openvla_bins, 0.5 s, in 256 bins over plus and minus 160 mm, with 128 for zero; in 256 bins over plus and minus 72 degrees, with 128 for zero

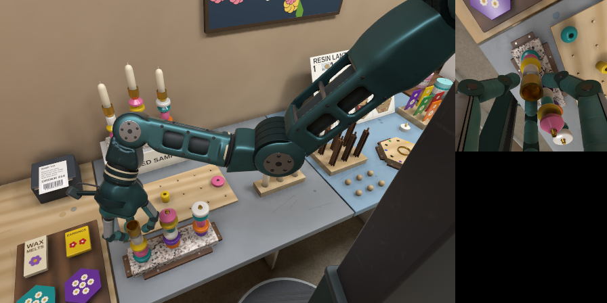R -211 168 650, -2 72 69, 50 -59 63, 34, tips 0 -25 152, 21 12 152, -22 13 153. Base. Camera 730, 3 -73 -68

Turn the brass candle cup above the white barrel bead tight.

128 128 128 131 49 54 58 128 128 128 128 128 128 128 128 127 128 128 128
